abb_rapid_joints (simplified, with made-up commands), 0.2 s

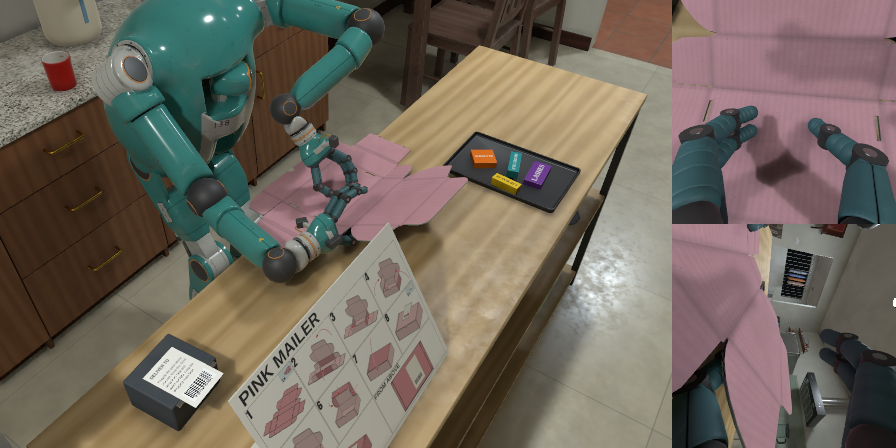R joints 60 8 35 61 -98 95 88, 621 -103 86, 20 98 7, -22 -2 98, 82, tips 0 -51 145, 12 48 147, -12 48 147. L joints 110 31 -94 111 -130 88 21, 499 -4 22, 63 10 -77, 5 -99 -9, 56, tips 0 36 145, 12 -36 146, -12 -38 146. Torso joints 435. Base. Camera 1178 -984 995, -43 60 -68, 81 58 0
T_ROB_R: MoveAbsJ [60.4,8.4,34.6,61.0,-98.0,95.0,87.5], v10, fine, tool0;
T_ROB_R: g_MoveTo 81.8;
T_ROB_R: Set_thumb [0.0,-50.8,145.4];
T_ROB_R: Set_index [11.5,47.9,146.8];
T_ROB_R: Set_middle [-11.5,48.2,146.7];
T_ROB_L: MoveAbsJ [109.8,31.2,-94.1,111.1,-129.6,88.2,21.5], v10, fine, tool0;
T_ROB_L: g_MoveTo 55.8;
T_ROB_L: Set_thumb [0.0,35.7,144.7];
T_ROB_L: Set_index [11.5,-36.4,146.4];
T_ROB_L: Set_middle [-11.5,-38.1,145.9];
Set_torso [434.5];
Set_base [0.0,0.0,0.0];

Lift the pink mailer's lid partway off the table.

T_ROB_R: MoveAbsJ [60.0,8.6,34.3,62.0,-95.0,97.5,79.0], v80, fine, tool0;
T_ROB_R: g_MoveTo 66.1;
T_ROB_R: Set_thumb [0.0,-44.7,145.5];
T_ROB_R: Set_index [11.5,48.5,146.8];
T_ROB_L: MoveAbsJ [109.1,30.9,-94.8,110.6,-129.5,87.6,21.2], v60, fine, tool0;
T_ROB_L: g_MoveTo 60.7;
T_ROB_L: Set_thumb [0.0,41.6,145.8];
T_ROB_L: Set_index [11.5,-36.7,146.5];
T_ROB_L: Set_middle [-11.5,-36.2,146.9];
Set_torso [433.6];
Set_base [0.0,-0.2,0.0];
